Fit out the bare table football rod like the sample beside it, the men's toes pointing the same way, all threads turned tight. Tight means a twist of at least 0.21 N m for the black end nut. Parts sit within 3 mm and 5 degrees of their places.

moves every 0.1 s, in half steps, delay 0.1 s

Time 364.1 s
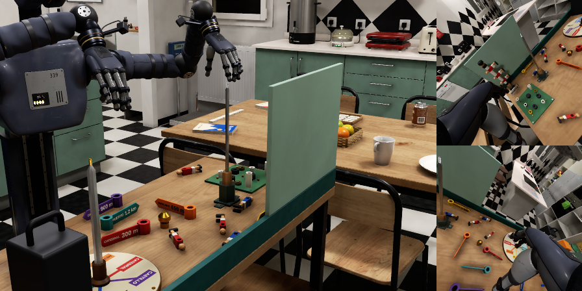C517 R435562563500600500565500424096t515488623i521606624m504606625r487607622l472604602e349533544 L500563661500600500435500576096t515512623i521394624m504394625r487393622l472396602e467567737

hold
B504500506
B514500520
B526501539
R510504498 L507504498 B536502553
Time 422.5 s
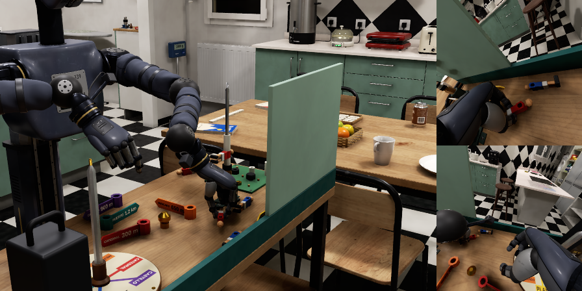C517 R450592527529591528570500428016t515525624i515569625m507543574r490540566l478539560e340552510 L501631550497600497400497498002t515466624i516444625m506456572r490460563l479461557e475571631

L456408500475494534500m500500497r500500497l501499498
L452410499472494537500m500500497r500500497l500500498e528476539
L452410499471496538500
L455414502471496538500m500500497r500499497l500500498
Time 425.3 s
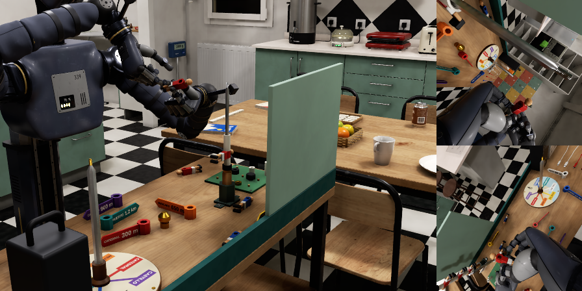C517 R467547570578548539494569428016t515525624i515569625m506543574r490540566l478539560e374528521 L471557577457433439506431572002t515466624i516443626m507455562r490457556l478458551e473613690

R519516508489502504500
R525518513489502504500
R527518514t500503500i500496500
R524516512t500504500i500495500
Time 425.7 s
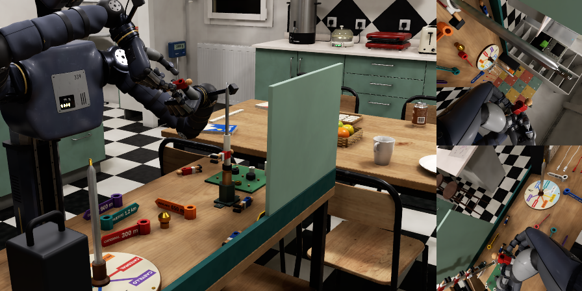C517 R471550572578552535491564424016t515525624i515569625m507543574r490540566l478539560e378527523 L471557577457433439506431572002t515466624i516443626m507455562r490457556l478458551e473613690

R519514508t500504500i500495500
R512508505t500504500i500495500
Rt500503500i500495500
Rt500503500i501495500
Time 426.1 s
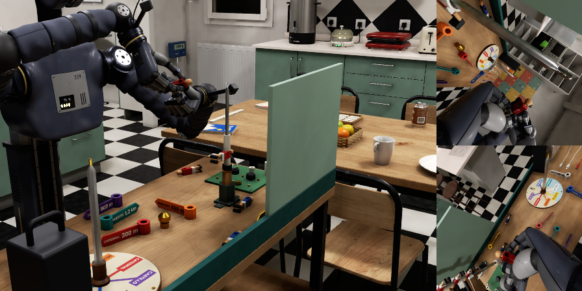C517 R475552573578552535491565424008t515530624i515563626m507543574r490540566l478539560e382528525 L471557577457433439506431572002t515466624i516443626m507455562r490457556l478458551e473613690

Rt500503500i501495500
Rt500504500i500499500
Rt499500500i500498499
Rt500504499i501493498m500500499r500500499l500500499
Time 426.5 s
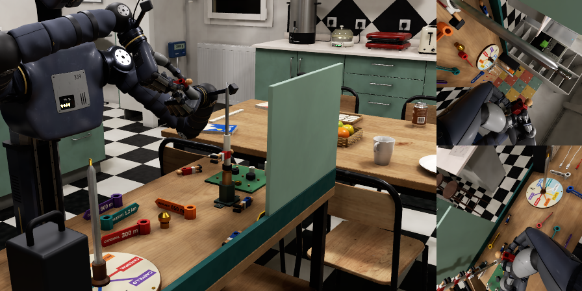C517 R475552573578552535491565424004t515532624i516560626m506544574r490540566l478539560e382528525 L471557577457433439506431572002t515466624i516443626m507455562r490457556l478458551e473613690

Rt501508497i502488496m500500497r500500497l501500497
Rt501512496i502487495
Ri502488496m500500497r500500497l501501497
Rm500500497r500500497l501501497
